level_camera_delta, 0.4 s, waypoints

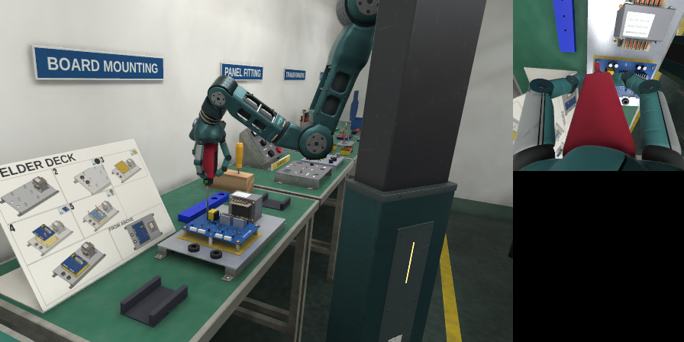R -123 284 973, 1 100 3, 65 2 -76, 39, tips 0 -31 151, 25 15 151, -20 11 150. Base. Camera 1270, 2 27 96, 100 -6 0

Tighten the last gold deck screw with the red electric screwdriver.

R500509501500500500486t500531484i463477474m533480475 B500500501
